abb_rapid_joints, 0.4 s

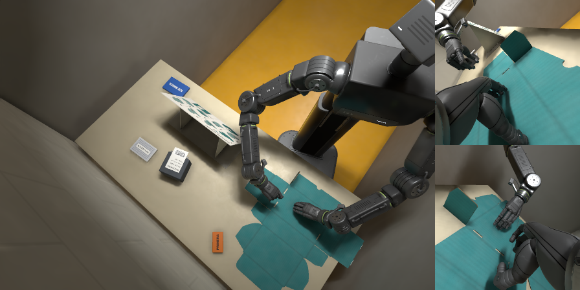R joints 6 45 -26 94 84 -55 -65, 420 -216 69, 5 13 -99, 34 93 14, 29, tips 13 11 90, 13 68 92, 5 37 63, -8 34 56, -18 33 50. L joints 37 10 -63 60 77 -60 -77, 436 -40 13, 0 -4 -100, 27 96 -3, 81, tips 13 11 102, 18 -89 104, 4 -90 105, -11 -90 102, -24 -88 86. Torso joints 839. Base. Camera 665 -329 1264, -31 -16 -94, -32 94 -6
T_ROB_R: MoveAbsJ [6.1,45.1,-25.8,93.9,84.4,-55.2,-65.1], vmax, fine, tool0;
T_ROB_R: g_MoveTo 28.7;
T_ROB_R: Set_thumb [13.5,11.0,90.5];
T_ROB_R: Set_index [13.2,68.1,91.7];
T_ROB_R: Set_middle [5.3,36.6,62.5];
T_ROB_R: Set_ring [-8.4,33.7,55.7];
T_ROB_R: Set_little [-18.2,32.9,50.5];
T_ROB_L: MoveAbsJ [37.1,9.7,-63.1,60.2,77.3,-59.9,-76.7], vmax, fine, tool0;
T_ROB_L: g_MoveTo 80.6;
T_ROB_L: Set_thumb [12.9,10.7,102.4];
T_ROB_L: Set_index [17.7,-89.1,104.2];
T_ROB_L: Set_middle [3.5,-90.0,105.4];
T_ROB_L: Set_ring [-10.5,-90.1,102.1];
T_ROB_L: Set_little [-23.7,-88.0,85.7];
Set_torso [838.8];
Set_base [0.0,0.0,0.0];

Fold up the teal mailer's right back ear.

T_ROB_R: MoveAbsJ [23.6,35.0,-29.5,63.5,84.7,-61.4,-79.8], vmax, fine, tool0;
T_ROB_R: g_MoveTo 28.9;
T_ROB_R: Set_thumb [13.5,10.9,90.4];
T_ROB_R: Set_middle [5.3,36.4,63.2];
T_ROB_R: Set_ring [-8.5,33.0,55.7];
T_ROB_R: Set_little [-17.9,32.1,50.0];
T_ROB_L: MoveAbsJ [37.3,8.1,-64.1,57.1,75.9,-59.1,-76.3], vmax, fine, tool0;
T_ROB_L: Set_thumb [15.7,6.6,103.1];
T_ROB_L: Set_index [17.7,-89.0,104.3];
T_ROB_L: Set_middle [-0.5,-92.7,106.9];
T_ROB_L: Set_little [-23.6,-87.9,85.7];
Set_torso [837.6];
